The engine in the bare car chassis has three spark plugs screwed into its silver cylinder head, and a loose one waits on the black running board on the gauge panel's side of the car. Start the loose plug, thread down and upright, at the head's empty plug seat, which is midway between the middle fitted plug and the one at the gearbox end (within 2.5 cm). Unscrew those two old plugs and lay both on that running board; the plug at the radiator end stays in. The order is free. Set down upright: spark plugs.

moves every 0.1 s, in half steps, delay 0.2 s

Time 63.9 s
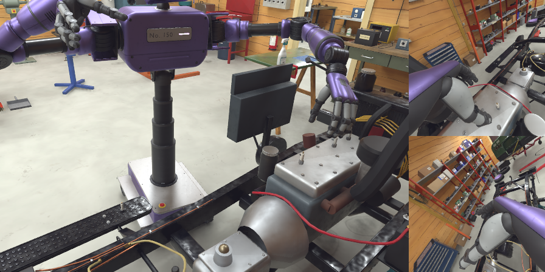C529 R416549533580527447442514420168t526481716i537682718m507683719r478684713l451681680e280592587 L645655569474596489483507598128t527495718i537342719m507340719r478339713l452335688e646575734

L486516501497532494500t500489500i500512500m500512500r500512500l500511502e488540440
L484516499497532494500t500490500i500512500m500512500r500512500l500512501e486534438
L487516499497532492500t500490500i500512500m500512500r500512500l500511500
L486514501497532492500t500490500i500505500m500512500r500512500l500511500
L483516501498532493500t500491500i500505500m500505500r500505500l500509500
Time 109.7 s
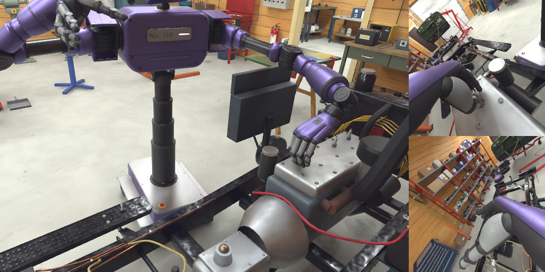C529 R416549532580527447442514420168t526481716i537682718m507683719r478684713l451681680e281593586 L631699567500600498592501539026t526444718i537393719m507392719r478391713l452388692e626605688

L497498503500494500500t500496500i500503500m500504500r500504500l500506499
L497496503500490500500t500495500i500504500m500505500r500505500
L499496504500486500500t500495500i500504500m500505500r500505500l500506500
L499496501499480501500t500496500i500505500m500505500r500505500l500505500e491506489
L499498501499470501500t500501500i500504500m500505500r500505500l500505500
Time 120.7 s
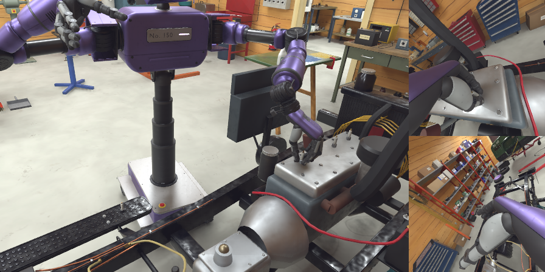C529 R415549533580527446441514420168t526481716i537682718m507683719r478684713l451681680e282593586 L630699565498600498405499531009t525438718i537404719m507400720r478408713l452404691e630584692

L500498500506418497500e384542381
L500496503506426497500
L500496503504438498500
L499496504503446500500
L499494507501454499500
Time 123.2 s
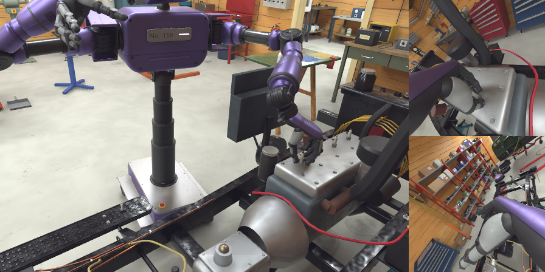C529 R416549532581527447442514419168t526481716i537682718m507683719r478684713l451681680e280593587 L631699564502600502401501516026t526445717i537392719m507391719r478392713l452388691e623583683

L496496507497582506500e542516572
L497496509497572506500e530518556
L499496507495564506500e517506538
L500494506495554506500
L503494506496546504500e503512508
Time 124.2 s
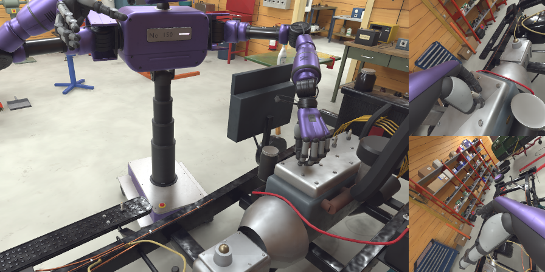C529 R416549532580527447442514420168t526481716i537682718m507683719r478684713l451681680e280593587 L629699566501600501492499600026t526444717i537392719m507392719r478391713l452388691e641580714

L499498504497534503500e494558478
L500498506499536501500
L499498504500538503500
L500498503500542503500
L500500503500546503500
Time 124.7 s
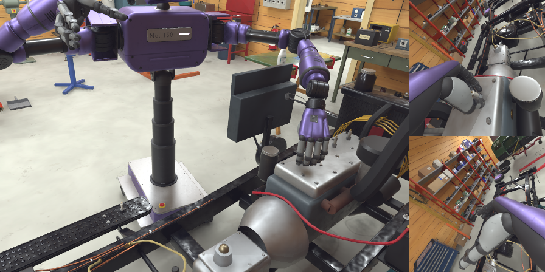C529 R416549533580527447442514420168t526481716i537682718m507683719r478684713l451681680e281593587 L630698566502600500531499595026t526444717i537392719m507392719r478391713l452388691e641592715

L499500504500552503500e460554417
L499500504501556501500
L499498501503556500500
L497498503504556501500
L496498504504548501500
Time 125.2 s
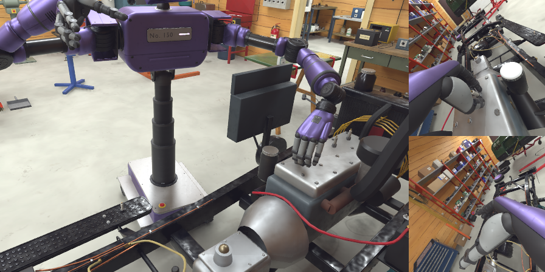C529 R416549533580527446442514420168t526481716i537682718m507683719r478684713l451681680e281593587 L631698566501600498573501569026t526444717i537392719m507392719r478391713l452388691e635603702

L495500506506536500500
L495500506506522497500
L493498504
hold
hold
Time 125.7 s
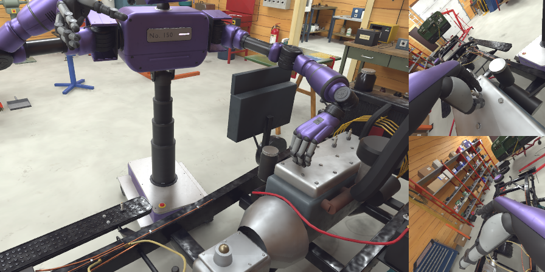C529 R416549532580527446442514420168t526481716i537682718m507683719r478684713l451681680e281593587 L631699567499600499592501539026t526444717i537392719m507392719r478391713l452388691e625605686

Li500501500m500501500r500501500l500501500
L496498504500494500500t500496500i500505500m500505500r500505500l500505500
L496496504500490500500m500505500
L500496506500486500500t500496500i500505500m500505500r500506500l500505500e484504482
L500496503497480500500t500496500i500505500m500505500r500506500l500505500
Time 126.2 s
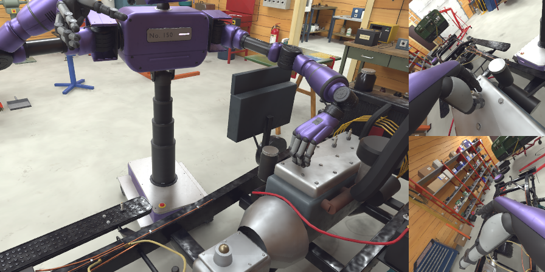C529 R416549532580527447442514420168t526481716i537682718m507683719r478684713l451681680e281593587 L631699566500600500591500541024t526444717i537394720m507394719r478393713l452390691e625605687

L499496501497470500500i500501500m500505500r500506500l500505500
L497496503497458500500t500498499i500502499m500501499r500505500l500506500
L497496503497448500500t501490497i499506498m500502499
L497496503496442502500t502482494i499510496m500504497e527492547
L497494503494442503500t502480493i499511496m500506497
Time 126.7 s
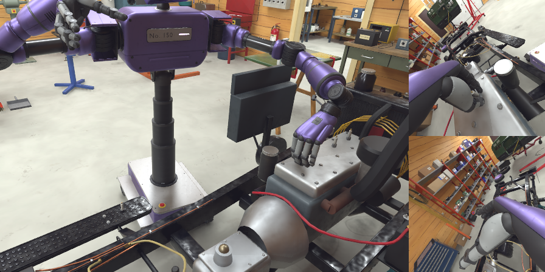C529 R416549532580527447442514420168t526481716i537682718m507683719r478684713l451681680e280593587 L631699566502600502575498566014t526440717i537399719m507400719r478403713l452399691e635601702

L497494503494446503500t502479493i499511496r500501500
L496494502494454503500t503480494l500501500e506480514
L497494500494458500500m501506498
L497492500497460500500
L497494500499464499500
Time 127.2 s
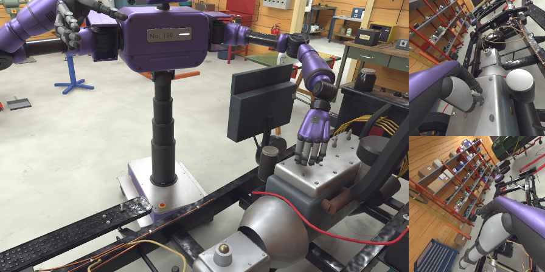C529 R416549533580527447442514420168t526481716i537682718m507683719r478684713l451681680e280593587 L630699566500600501533499594011t526437717i537400719m507400719r478404713l452401691e641590715

L496494499499466499500
L496494499500468497500
L496494499500468497500e482476458
L496494499501466499500
L496496499501464499500e486508465
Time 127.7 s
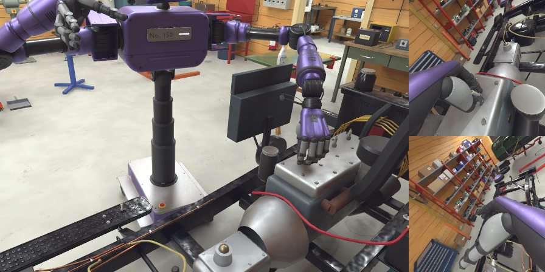C529 R416549533580527447442514420168t526481716i537682718m507683719r478684713l451681680e281593587 L630699566500600500498500600011t526437717i537400719m507400719r478404713l452402691e641579715

L497496497501460499500e487526464
Re518514484 L497496497501456499500e489542462
L497496497501450499500
L498496496501440499500
L498496496501432499500
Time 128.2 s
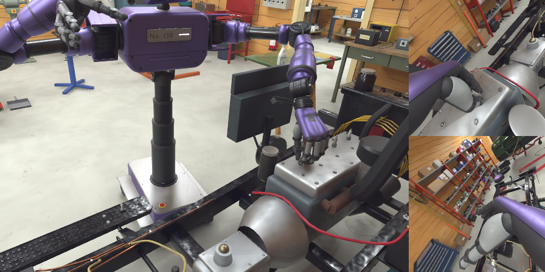C529 R416549533580527447442514420168t526481716i537682718m507683719r478684713l451681680e281594586 L630699566499600500459500591011t526437717i537400719m507400719r478404713l452402691e640581712

L501496496503422497500
L501496496504414498500e433516378
L501496496506406497500
L503496494506402497500
L503496497506404497500e394542361
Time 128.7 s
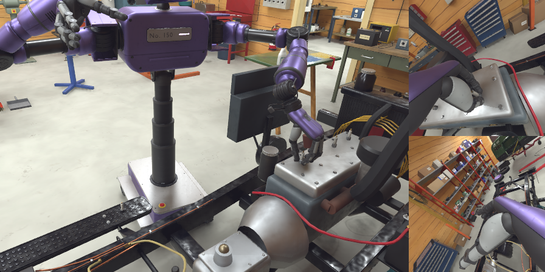C529 R416549533580527446442514420168t526481716i537682718m507683719r478684713l451681680e281594586 L630699565498600498412499548011t526438717i536400719m507400719r478404713l452402691e633583698

L503496497507410498500
L503496500506418497500e385544380
L501496501506426497500
L500494503504438496500
L500494506503446497500t503480494i500509498m500508497r500501500
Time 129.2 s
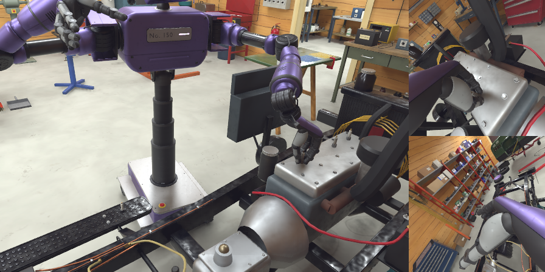C529 R416549532580527446441514420168t526481716i537682718m507683719r478684713l451681680e282594586 L631699564498600499410498456010t525437717i536402718m507399720r478404713l452402691e608591666

L499492507503454497500
L497490509501464499500
L496488510500478497500t502480494i499511497m501511496r500502500l500502500
L496490510500492497500
L496490510
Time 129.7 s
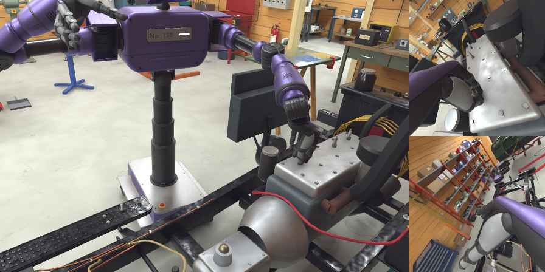C529 R416549532580527446442514420168t526481716i537682718m507683719r478684713l451681680e281594586 L631698564498600501439499421009t526436717i537402719m506398721r478405713l452402691e592599655

hold
hold
L497496509500506500500t501490497i499505498m500506497
L496498507500512500500t500501500i500501500m500501500
L497500506499524501500t500502500i500498500m500498500r500498500l500498500e493502493
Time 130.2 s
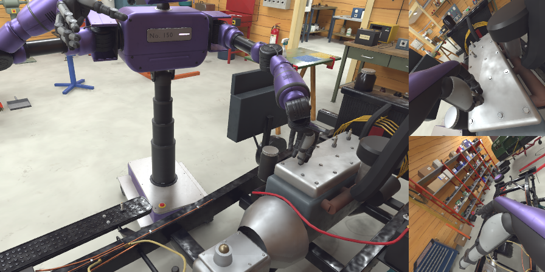C529 R416549532580527447442514420168t526481716i537682718m507683719r478684713l451681680e281594586 L632698564499600501440500420009t526436717i537403720m507399721r478407713l452403691e592599655

L497500503499534501500t500502500i500497500m500497500r500497500l500497500
L497498503499546501500t500503500i500496500m500496500r500495500l500495500
L494500503500554503500t500507500i500491500m500492500r500488500l500489500
L496498502500564503500t499507500m500495499r500487500l500489500
L496498504500570503500l500491500e550480546
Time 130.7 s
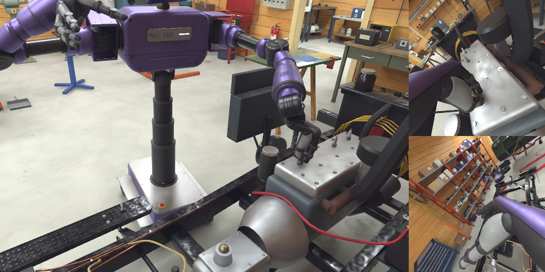C529 R416549532580527447442514420168t526481716i537682718m507683719r478684713l451681680e281593587 L631698564501600500418501443017t527440718i537399720m506395721r478403713l452399691e606591665

L496496504500578503500t500499500m500501499
L496496504500588503500l500498500e565482574
Re519508482 L496496504499596504500
L496498507499600504500
L496494507497596506500e561502593
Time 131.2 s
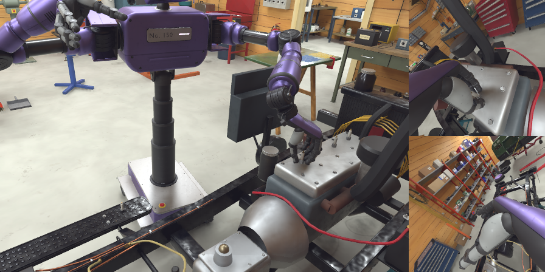C529 R416549533581527447442514419168t526481716i537682718m507683719r478684713l451681680e280593587 L630699564502600502401502516026t526444718i537392720m507392720r478391713l452388691e625582686

L497496509497586506500e548508580
L500496506495576506500e538516568
L500496506495568506500
L502494507496560504500e511502526
L502494504494550503500
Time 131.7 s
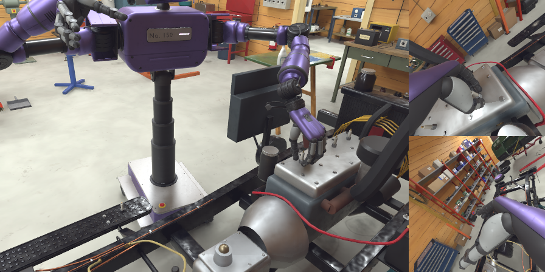C529 R416549532580527447442514420168t526481716i537682718m507683719r478684713l451681680e280593587 L629699565502600503442499581026t526444718i537392720m507392720r478391713l452388691e637580706

L501492501494542503500
L502496504497538503500e498522493
L504498504497536503500
L503496503497534503500
L503498503497532503500
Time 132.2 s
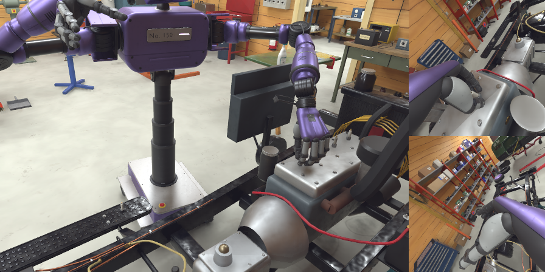C529 R416549532580527447442514420168t526481716i537682718m507683719r478684713l451681680e281593587 L629698566502600502488498599026t526444718i537392720m507392720r478391713l452388691e640579714

L503498503497532503500
L502498504497534503500
L499498504499536501500e487562466
L500498503499540501500
L500500503501544501500
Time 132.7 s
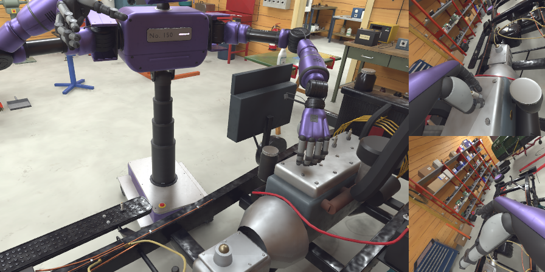C529 R416549533580527447442514420168t526481716i537682718m507683719r478684713l451681680e281593587 L630698566501600500527500596026t526444718i537392720m507392720r478391713l452388691e642591715

L502500504501548501500e465556426
L502500504500554503500
L500498503501558501500
L500502503503558500500
L497502503504554498500
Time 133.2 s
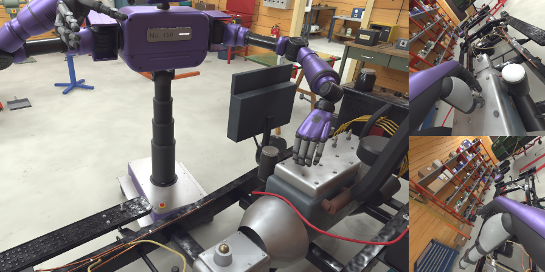C529 R416549533580527447442514420168t526481716i537682718m507683719r478684713l451681680e281593587 L631698566501600499564501576026t526444718i537392720m507392720r478391713l452388691e638600708

L496502504506542500500e407516368
L495498506507528498500
L497496506506512497500
hold
hold
